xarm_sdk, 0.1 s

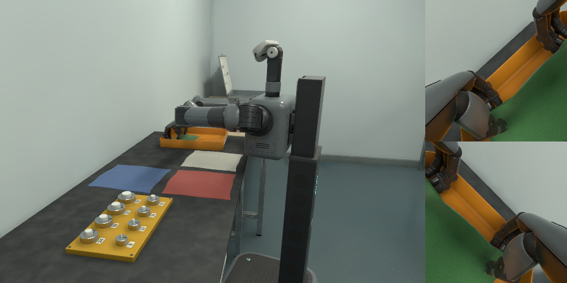R 673 -317 28, 0 0 -100, 91 42 0, 25, tips 16 26 123, 25 68 125, 6 68 125, -14 65 121. L 626 -147 29, 0 -1 -100, -99 -12 0, 25, tips 16 -27 124, 25 -68 125, 6 -68 125, -14 -66 121. Base. Camera -244 1351 523, 37 -88 -28, -92 -39 2
right.set_servo_cartesian([672.9, -317.4, 28.0, 180.0, 0.3, 114.8])
right.set_gripper_position(220)
right.move_thumb(16.4, 26.3, 123.4)
right.move_index(25.4, 67.5, 124.9)
right.move_middle(5.6, 67.6, 124.8)
right.move_ring(-14.2, 65.4, 120.7)
left.set_servo_cartesian([626.3, -146.6, 29.0, -179.8, -0.4, -83.3])
left.set_gripper_position(217)
left.move_thumb(16.4, -26.7, 124.0)
left.move_index(25.4, -67.6, 124.8)
left.move_middle(5.6, -67.9, 124.6)
left.move_ring(-14.3, -66.4, 120.6)
base.move(0.0, 0.0, 0.0)

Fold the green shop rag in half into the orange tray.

right.set_servo_cartesian([672.9, -317.3, 28.1, 180.0, 0.3, 114.8])
right.set_gripper_position(233)
right.move_thumb(16.7, 24.9, 123.8)
right.move_index(25.5, 68.9, 125.1)
right.move_middle(5.6, 67.6, 124.2)
right.move_ring(-14.8, 68.4, 120.7)
left.set_servo_cartesian([626.3, -146.6, 29.1, -179.8, -0.4, -83.3])
left.set_gripper_position(235)
left.move_thumb(16.3, -24.2, 124.1)
left.move_index(25.6, -68.6, 124.8)
left.move_middle(5.6, -67.8, 124.6)
left.move_ring(-14.5, -68.1, 120.8)
